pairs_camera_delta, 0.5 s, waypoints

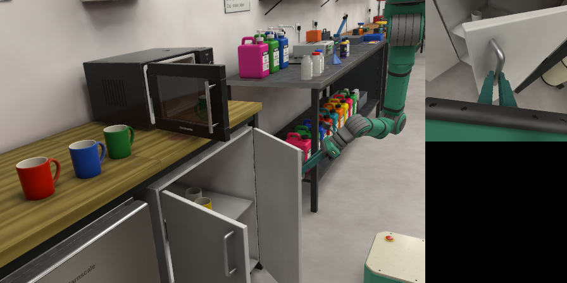R 365 115 1533, -68 64 36, 17 -35 92, 12. Camera 1380, -8 -94 -33

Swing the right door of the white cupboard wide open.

position x=+88 y=-36 z=+76 rotation rx=+0.3 ry=-1.2 rz=+2.3 grip=-12
